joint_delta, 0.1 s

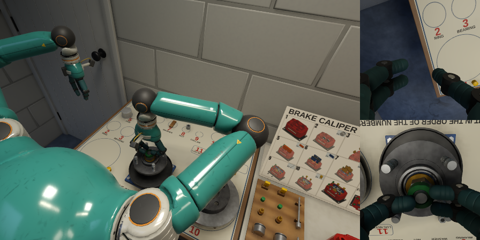R joints 119 56 -63 133 108 -95 14, 327 -73 135, -1 -1 -100, -2 100 -1, 15, tips 0 -14 127, 12 18 128, -12 19 130. L joints 122 96 -68 117 -66 102 -58, 416 304 211, 0 0 -100, -34 -94 0, 30, tips 0 24 146, 12 -23 146, -12 -23 147. Torso joints 373. Base. Camera -42 -337 710, 68 29 -67, 43 -90 5

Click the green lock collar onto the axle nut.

R489498490504485504500505t500494503i500499503m500503501 L500498500498499501500501t500500500i500501500m500500500
